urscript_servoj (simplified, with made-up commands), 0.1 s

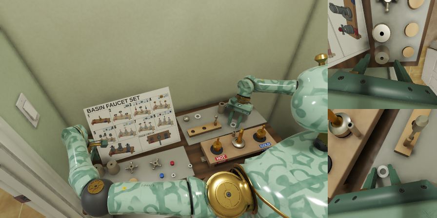R joints 87 23 -89 77 -99 93 -109, 496 -42 874, -32 38 -87, 76 65 0, 31. L joints 124 81 -124 67 -113 98 -150, 421 652 927, 0 0 -100, -97 25 0, 67. Torso joints 280. Base. Camera -97 381 1675, 71 -9 -70, -23 -97 -10
right: servoj([1.5151, 0.4025, -1.5467, 1.3406, -1.7207, 1.6162, -1.8954])
right: rq_move(182)
left: servoj([2.1595, 1.4194, -2.1614, 1.1736, -1.9703, 1.7169, -2.6258])
left: rq_move(100)
set_torso([0.280])
set_base([0.000, 0.000, 0.0000])

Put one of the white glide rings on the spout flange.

right: servoj([1.5278, 0.4077, -1.5435, 1.3525, -1.7173, 1.6262, -1.8891])
right: rq_move(192)
set_base([0.000, 0.000, 0.0001])
